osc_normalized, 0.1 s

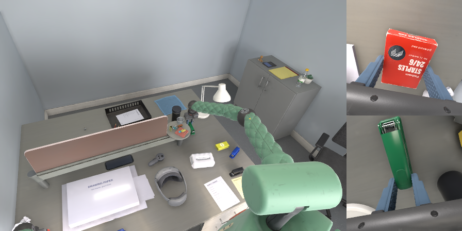R 961 -599 64, 8 -3 -100, 34 94 -1, 27. L 776 637 39, 16 -7 -98, 38 92 -1, 70. Base. Camera 88 407 1345, 54 -50 -68, -63 -78 7

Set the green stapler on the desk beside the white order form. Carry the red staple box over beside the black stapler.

[-0.015, 0.016, 0.132, 0.000, -0.001, 0.026, 0.68, -0.017, -0.040, 0.116, 0.001, -0.001, 0.029, -0.18, 0.000, 0.000, 0.000]
